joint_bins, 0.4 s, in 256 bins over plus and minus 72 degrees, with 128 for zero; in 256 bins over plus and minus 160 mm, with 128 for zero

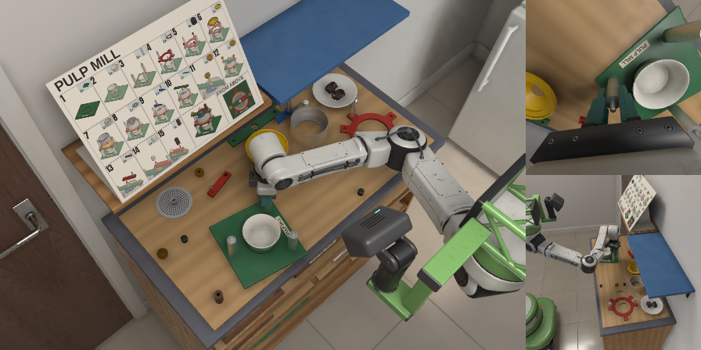R joints 33 75 -86 105 77 -98 23, 858 109 98, 0 0 -100, -73 68 0, 23. Torso joints 398. Base. Camera 341 601 1359, 39 -36 -85, -68 -74 0

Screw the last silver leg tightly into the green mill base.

128 125 130 128 126 125 207 0 129 128 128 128
